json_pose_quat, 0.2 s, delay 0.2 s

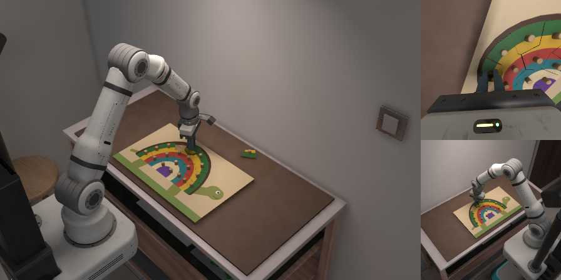R 576 93 848, 0 -1 -100, -88 -47 0, 11. Base. Camera -346 -1012 2068, 52 57 -64, 72 -70 -3
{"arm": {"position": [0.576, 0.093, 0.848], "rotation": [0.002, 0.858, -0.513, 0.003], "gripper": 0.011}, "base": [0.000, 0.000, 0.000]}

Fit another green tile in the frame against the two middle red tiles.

{"arm": {"position": [0.577, 0.093, 0.840], "gripper": 0.000}}
